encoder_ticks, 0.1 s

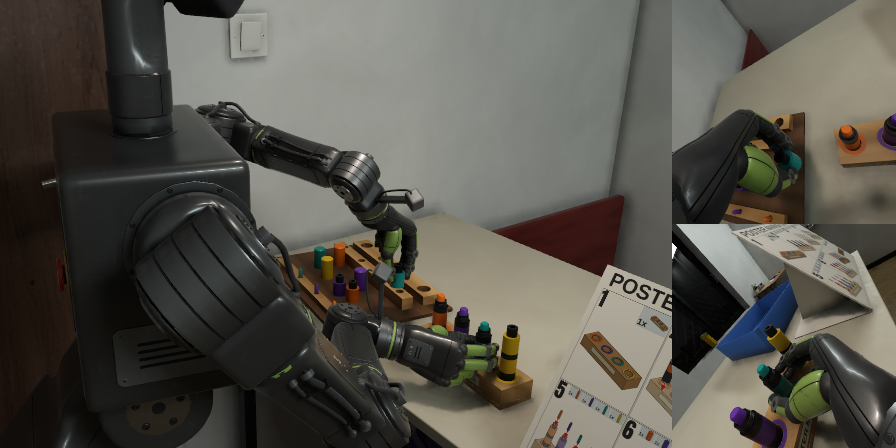R joints 36 -12 -79 64 137 98 -3, 525 85 822, 94 21 -28, 22 -98 0, 27, tips 15 26 124, 23 68 125, 7 67 125, -10 40 66, -21 39 59. L joints 73 61 -85 121 41 -84 95, 469 275 875, 1 -6 -100, -86 -51 2, 17, tips 14 -29 124, 24 -61 126, 6 -62 125, -10 -40 60, -21 -40 54. Torso joints 392. Base. Camera -63 -747 1405, 35 87 -36, 93 -37 2
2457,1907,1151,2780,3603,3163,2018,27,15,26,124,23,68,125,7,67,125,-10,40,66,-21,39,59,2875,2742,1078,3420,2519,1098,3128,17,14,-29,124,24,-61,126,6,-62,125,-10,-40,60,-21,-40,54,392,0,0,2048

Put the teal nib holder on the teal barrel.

2458,1906,1151,2780,3604,3163,2018,21,15,30,124,23,65,126,7,62,125,-10,40,66,-21,40,59,2905,2623,1097,3379,2558,968,3247,3,16,-47,119,22,-50,122,6,-54,122,-10,-41,57,-21,-40,53,391,0,0,2048
